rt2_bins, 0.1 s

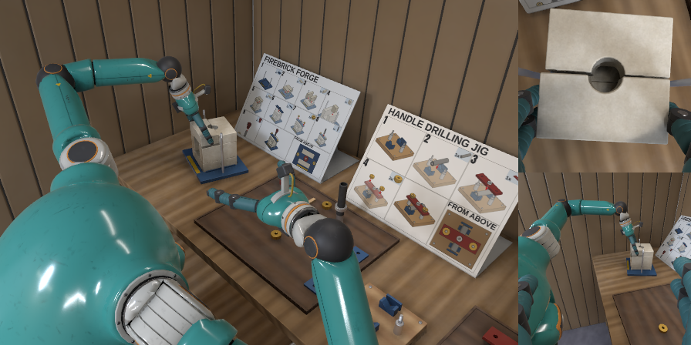R 301 -92 362, 1 99 -14, 100 -2 -1, 126, tips 0 -75 146, 12 74 147, -12 74 147. L 480 498 131, 37 -5 -93, -13 -99 0, 108, tips 0 62 147, 12 -63 147, -12 -63 148. Base. Camera -75 -728 895, 43 70 -57, 85 -53 0

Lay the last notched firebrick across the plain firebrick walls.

0 128 128 128 128 128 128 0 128 128 128 128 128 128 128 128 128 128 128 127 128 128 128 64 128 138 128 128 119 127 128 119 127 128 128 128
